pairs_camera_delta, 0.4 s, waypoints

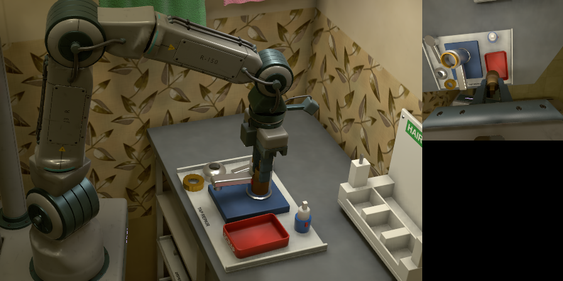R 100 61 1395, -4 82 57, 32 55 -77, 24. Camera 1853, 3 -83 -56

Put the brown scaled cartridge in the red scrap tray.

position x=-4 y=+76 z=+33 rotation rx=-0.2 ry=+0.0 rz=+0.0 grip=-24
